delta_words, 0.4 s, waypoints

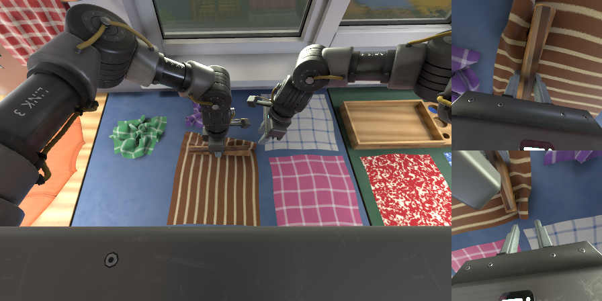R 120 626 388, -24 97 1, 3 0 100, 33. L -25 671 361, 0 100 0, -4 0 -100, 28. Base. Head 0 62. Camera 1475, 0 88 47, 100 0 0

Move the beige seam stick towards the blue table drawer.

R right 0 L up 11 tipaway 0 close 3 B500500500 E499500
